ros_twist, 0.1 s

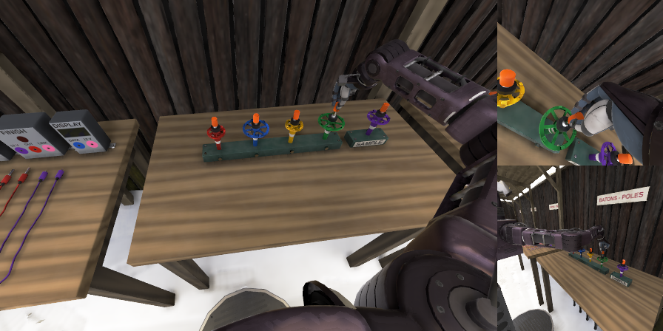R 540 -465 184, 0 -1 -100, 96 -27 0, 8, tips 12 28 104, 20 46 105, 5 51 105, -9 36 47, -18 35 43. Base. Camera 122 -28 560, 58 -20 -79, -33 -95 0

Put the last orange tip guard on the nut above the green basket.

twist: {linear: {x: -0.004, y: -0.001, z: -0.028}, angular: {x: 0.00, y: 0.00, z: 0.00}}
gripper: {position: 0.000}
thumb: {thumb_x: 0.000, thumb_y: 0.000, thumb_z: 0.000}
index: {index_x: 0.000, index_y: 0.000, index_z: 0.000}
middle: {middle_x: 0.000, middle_y: 0.000, middle_z: 0.000}
ring: {ring_x: 0.000, ring_y: 0.000, ring_z: 0.000}
little: {little_x: 0.000, little_y: 0.000, little_z: 0.000}
cmd_vel: {linear: {x: 0.000, y: 0.000}, angular: {z: 0.00}}
